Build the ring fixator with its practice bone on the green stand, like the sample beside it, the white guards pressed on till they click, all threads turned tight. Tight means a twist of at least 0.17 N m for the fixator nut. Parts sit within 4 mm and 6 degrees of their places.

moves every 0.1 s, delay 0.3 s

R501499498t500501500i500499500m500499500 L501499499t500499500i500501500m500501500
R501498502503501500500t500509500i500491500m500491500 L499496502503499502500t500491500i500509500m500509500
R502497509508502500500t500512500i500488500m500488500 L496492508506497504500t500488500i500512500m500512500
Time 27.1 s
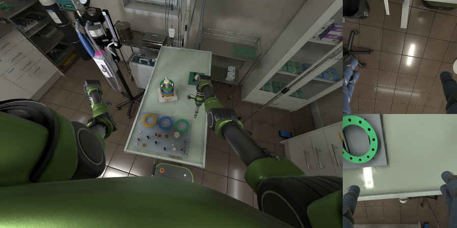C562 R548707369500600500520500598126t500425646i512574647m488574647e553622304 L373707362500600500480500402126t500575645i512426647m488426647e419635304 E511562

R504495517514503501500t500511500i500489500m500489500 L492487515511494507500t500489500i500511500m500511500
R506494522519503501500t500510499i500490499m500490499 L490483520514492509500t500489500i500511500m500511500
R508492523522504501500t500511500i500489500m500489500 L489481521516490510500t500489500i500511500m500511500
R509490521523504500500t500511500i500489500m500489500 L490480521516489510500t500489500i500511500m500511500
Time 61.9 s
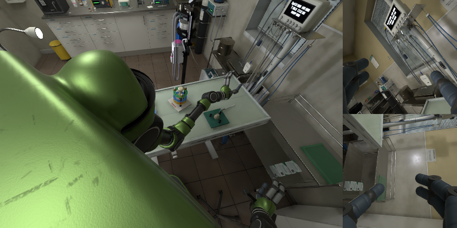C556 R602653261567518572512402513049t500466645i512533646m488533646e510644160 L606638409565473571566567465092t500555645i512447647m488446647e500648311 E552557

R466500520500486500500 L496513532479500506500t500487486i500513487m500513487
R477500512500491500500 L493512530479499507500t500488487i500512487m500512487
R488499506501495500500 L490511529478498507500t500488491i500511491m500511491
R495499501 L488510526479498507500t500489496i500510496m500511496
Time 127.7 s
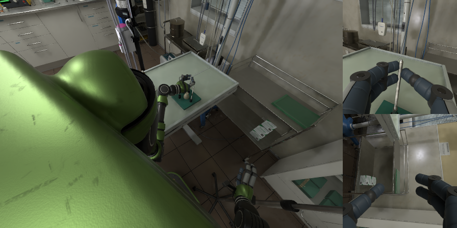C556 R584653274547517587508401515049t500466645i512533646m488533646e520644153 L533643416554511584584499446001t500510645i512492647m488491646e476655296 E552557

hold
hold
hold
Lt500497500i500503499m500503499
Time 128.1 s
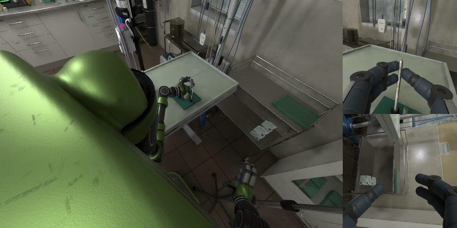C556 R584653274547517587508401515049t500466645i512533646m488533646e520644153 L533647416554512584584499446001t500510645i512492647m488491646e476655295 E552557

Lt500499500i500501500m500501500
Lt500501500i500498500m500498500
Lt500503499i500497500m500497500
Lt500504499i500496499m500496499
Lt500508500i500492500m500492500
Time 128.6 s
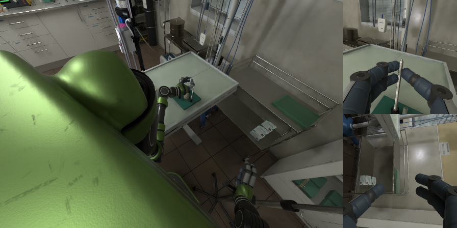C556 R584653274547517587508401515049t500466645i512533646m488533646e520644153 L533647416554512583584499446003t500510646i512491647m488491647e476655295 E552557

Lt500509500i500491500m500491500
hold
hold
Lt500501500
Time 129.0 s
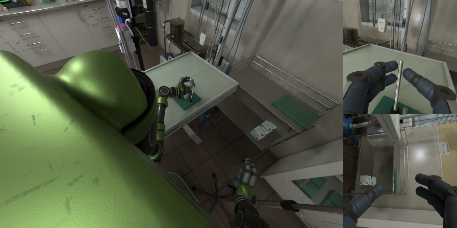C556 R584653274547517587508401515049t500466645i512533646m488533646e520644153 L533647416554512583584499446014t500516645i512486647m488485646e476655295 E552557

hold
hold
hold
hold
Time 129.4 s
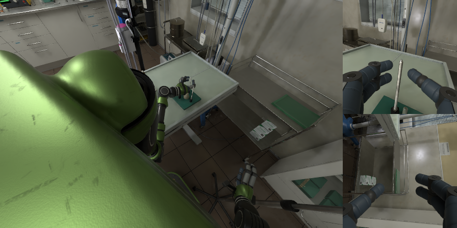C556 R584653274547517587508401515049t500466645i512533646m488533646e520644153 L533647416554512583584499446024t500521645i512480647m488480646e476655295 E552557

L499491499
L499477499
L495464498501497500500t500497499i500503499m500502500
L487457497501493500500t500488496i500510497m500509498
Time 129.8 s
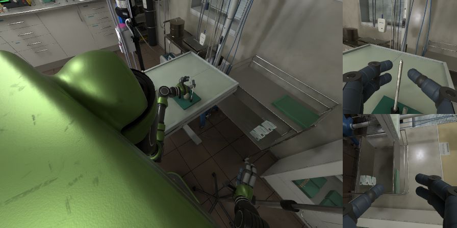C556 R584653274547517587508401515049t500466645i512533646m488533646e520644153 L533647416554512583584499446024t500521645i512480647m488480646e476655295 E552557

L475462495500488500500t500495499i500505499m500504499
L461473492500483500500t500487495i500511496m500510496
L451486490500479499500t500506502i500496501m500497501
L447493489501477499500i500495502
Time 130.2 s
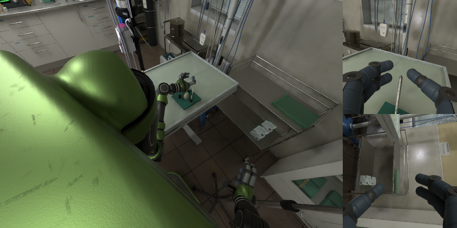C556 R584653274547517587508401515049t500466645i512533646m488533646e520644153 L530635416550512586587499450014t500515644i512485645m488484646e476655295 E552557

L446496489501477500500
L447497489501477500500
L446498489500477500500t500501501
L447499489500477500500
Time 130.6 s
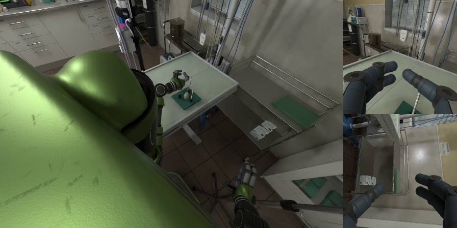C556 R584653274547517587508401515049t500466645i512533646m488533646e520644153 L515630414530512594595499469013t500515644i512486645m488485645e475656287 E552557

L447500488500477500500
L447500487501477501500
L447501485500477501500
L448501484500477500500
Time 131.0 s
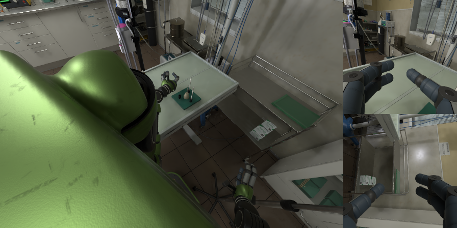C556 R584653274547517587508401515049t500466645i512533646m488533646e520644154 L493630410500512599600499500020t500519646i512482647m488482646e474656274 E552557

L448502483500477500500
L449502482501477500500
L449502481501477500500
L450502479500476500500
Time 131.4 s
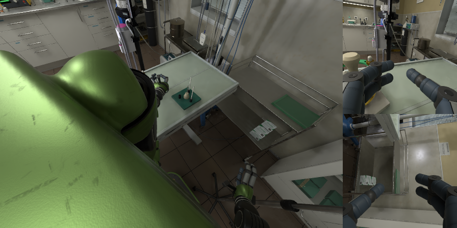C556 R584653274547517587508401515049t500466645i512533646m488533646e520644154 L476630406476512596597500524020t500519646i512482647m488482646e475655268 E552557

L451503477500476501500
L452503475500476501500
L452504474500477500500
L453504472500477500500
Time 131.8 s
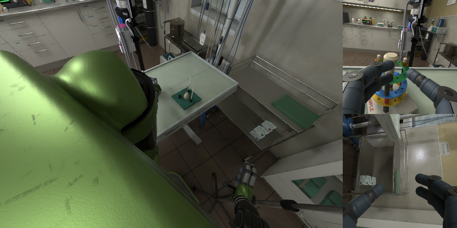C556 R584653274547517587508401515049t500466645i512533646m488533646e520644154 L456631398448511584585499553020t500519646i512482647m488482646e476654261 E552557

L454504470500477500500
L456504468500477500500
L457504466500477500500
L458505464500476500500
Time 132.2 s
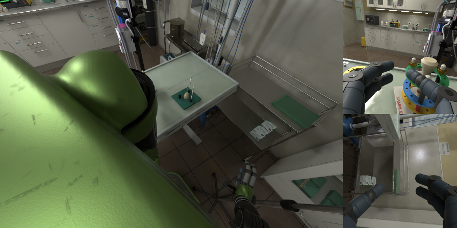C556 R584653274547517587508401515049t500466645i512533646m488533646e520644154 L440632390429511570570500571020t500519646i512482647m488482646e477653258 E552557

L459505463500476500500
L461506461500476500500
L462506460500476500500
L464506458499476500500
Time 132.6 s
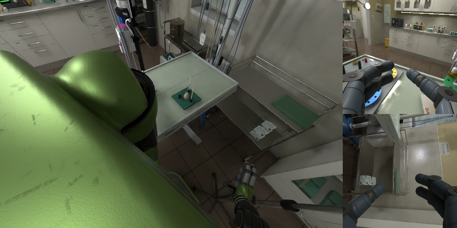C556 R584653274547517587508401515049t500466645i512533646m488533646e520644154 L423634377411511545545499589020t500519646i512482647m488482646e480652255 E552557

L465506458499476500500
L466506457500477500500
L467507456500477500500
L469507455500477500500
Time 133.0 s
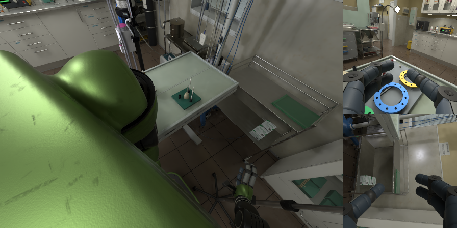C556 R584653274547517587508401515049t500466645i512533646m488533646e520644154 L411636364403511522522500598020t500519646i512482647m488482646e481652254 E552557

L470507454500476500500
L471507454500476500500
L471508453499476500500
L472509453499477500500
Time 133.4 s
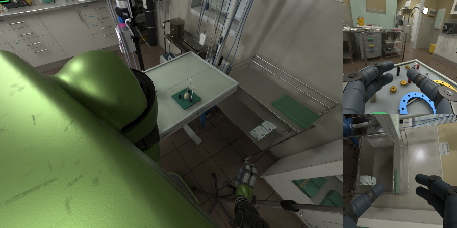C556 R584653274547517587508401515049t500466645i512533646m488533646e520644154 L398638346401511491491500600020t500519646i512482647m488482646e485652256 E552557

L473509453500477500500
L473509453500477500500
L474510453500477500500
L475511455500478500500
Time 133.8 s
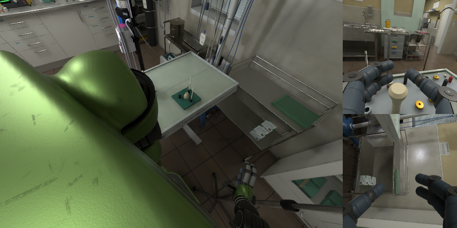C556 R584653274547517587508401515049t500466645i512533646m488533646e520644154 L388641329407510464463500593020t500519646i512482647m488482646e487653260 E552557

L479513461500481500500
L484513470500484500500
L490511481500489500500
L495506491
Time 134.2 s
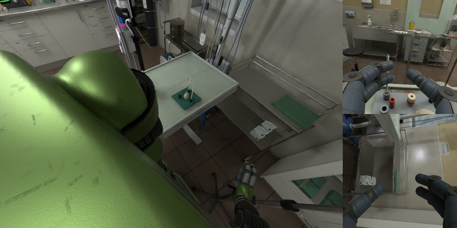C556 R584653274547517587508401515049t500466645i512533646m488533646e520644154 L379644312421510440440500580020t500519646i512482647m488482646e487654267 E552557

hold
hold
hold
hold
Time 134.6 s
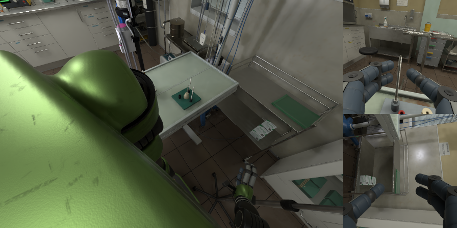C556 R584653274547517587508401515049t500466645i512533646m488533646e520644154 L375648306429510431430500572020t500519646i512482647m488482646e486655270 E552557

L500500500
L500500501
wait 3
L497502496
L493503492
L491504490
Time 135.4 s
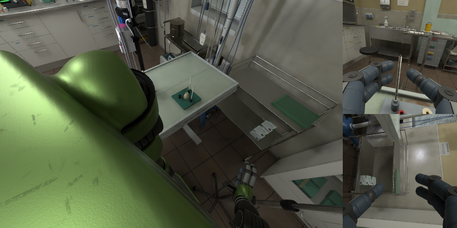C556 R584653274547517587508401515049t500466645i512533646m488533646e520644154 L375648306429510431430500572020t500519646i512482647m488482646e486655270 E552557

L490502490
L491501491
L491500491500501499500
hold
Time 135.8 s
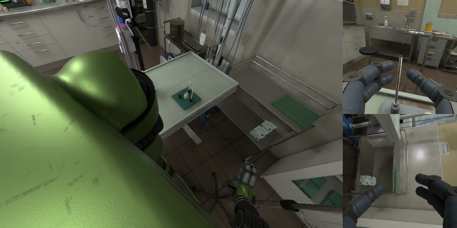C556 R584653274547517587508401515049t500466645i512533646m488533646e520644154 L373649303429510431430500572020t500519646i512482647m488482646e487655271 E552557

hold
L500500499500500500500
Lt500495500i500505500m500503501
Lm500504501
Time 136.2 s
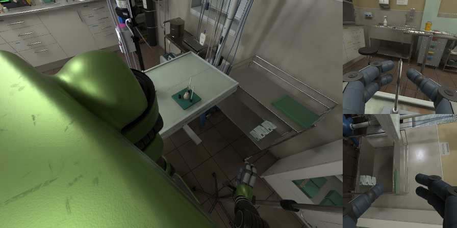C556 R584653274547517587508401515049t500466645i512533646m488533646e520644154 L370649301428511431431500572020t500519646i512482647m488482646e487655271 E552557

Lt500494500i500506500m500505500
L500500500t500494500i500506500m500506500
Lt500494500i500506500m500506500
Lt500494500i500506500m500506500
Lt500494500i500506500m500506500
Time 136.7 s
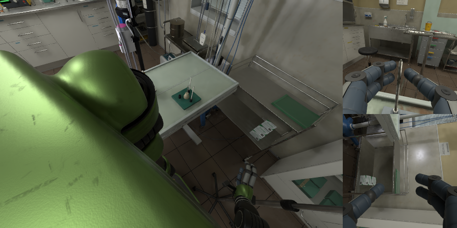C556 R584653274547517587508401515049t500466645i512533646m488533646e520644154 L370649301428511431431500572010t500514646i512487647m488486647e487655271 E552557

Lt500498499i500502499m500502499
Lt500495497i500505497m500504498
Lt500492495i500507496m500506496
Lt500492496i500506497m500506497
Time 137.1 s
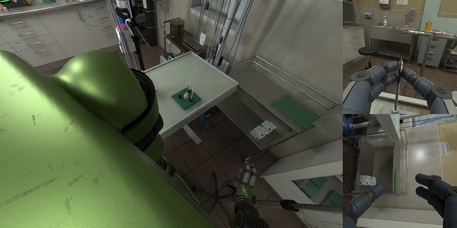C556 R584653274547517587508401515049t500466645i512533646m488533646e520644154 L370649301428511431431500572002t500510647i512491648m488491648e487655271 E552557

L500496500i500506498
L500492500
L500488500
L500488500
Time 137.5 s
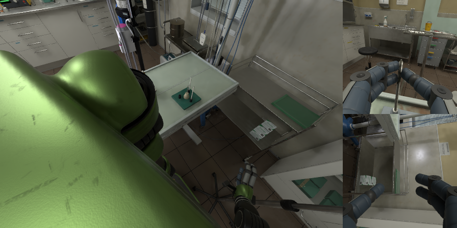C556 R584653274547517587508401515049t500466645i512533646m488533646e520644154 L370649301428511431431500572001t500509645i512491647m488491647e487655271 E552557

L500491500
hold
hold
hold
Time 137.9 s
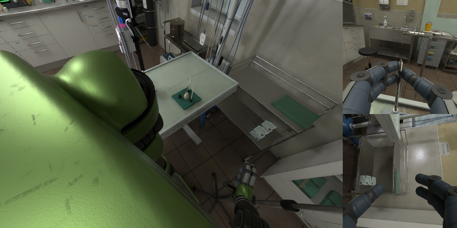C556 R584653274547517587508401515049t500466645i512533646m488533646e520644154 L370646301428511431431500572001t500509645i512491647m488491647e487655272 E552557

L500485499
L500469499
L500451499
L502444501
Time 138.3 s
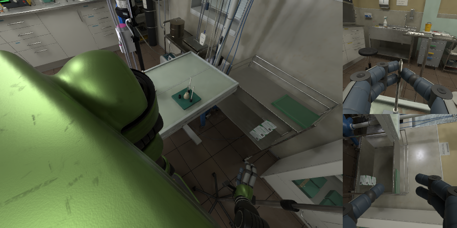C556 R584653274547517587508401515049t500466645i512533646m488533646e520644154 L370645301428511431431500572001t500509645i512491647m488491647e487655272 E552557

L514448509500504500500
L529459519500509500500
L543475529499513500500t500493498i500507497
L551485533499514500500
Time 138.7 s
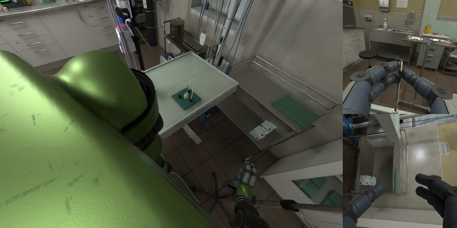C556 R584653274547517587508401515049t500466645i512533646m488533646e520644154 L371626302428511432431500573001t500509645i512491647m488491647e483656275 E552557

L554493536500515500500
L554496536500515500500
L554499537500515500500
L554500537500515500500
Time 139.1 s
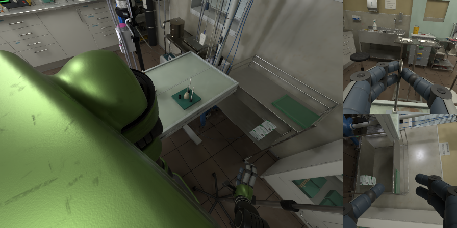C556 R584653274547517587508401515049t500466645i512533646m488533646e520644154 L388619313417511445445501583001t500509646i512491647m488491647e485654266 E552557

L554501537500515500500
L554502537500516500500
L554502537500517500500
L554503537501519500500
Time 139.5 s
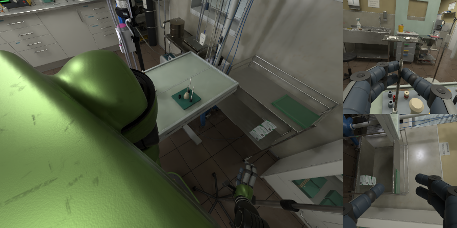C556 R584653274547517587508401515049t500466645i512533646m488533646e520644154 L404619325409511459459501591001t500509646i512491647m488491647e482653258 E552557

L553503536500520500500
L552504535500522500500
L552504535500522500500
L552504535500522500500
